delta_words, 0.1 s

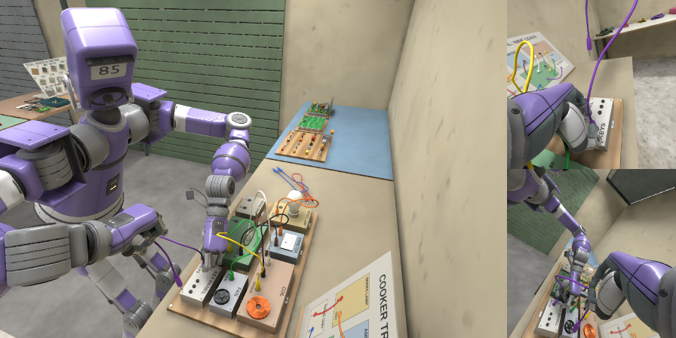R -197 419 427, 25 90 35, 45 -43 78, 0, tips 18 39 107, 20 52 108, 7 45 63, -10 43 57. L -135 637 558, -28 95 -12, -25 5 97, 9, tips 17 -30 107, 19 -64 108, 7 -43 70, -10 -41 62. Base. Camera 694, 0 50 86, 100 -1 0

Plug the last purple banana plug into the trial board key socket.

R left 2 up 4 away 14 tipnear 1 ccw 2 open 1t501506496i501494496m500500500r500500500 L right 13 up 20 away 2 tipaway 0 open 6t500503499i499496500m499499503r500500503
